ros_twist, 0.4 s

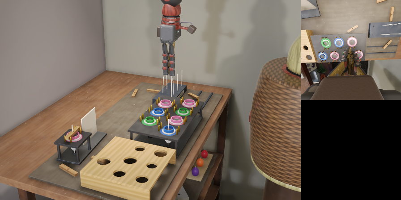R 520 -45 229, 1 0 -100, 0 -100 0, 1. Base. Camera 89 1158 687, 36 -84 -41, -92 -39 0

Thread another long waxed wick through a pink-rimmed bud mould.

twist: {linear: {x: -0.114, y: 0.144, z: -0.006}, angular: {x: -0.01, y: 0.00, z: 0.00}}
gripper: {position: 0.000}
cmd_vel: {linear: {x: 0.000, y: 0.000}, angular: {z: 0.000}}
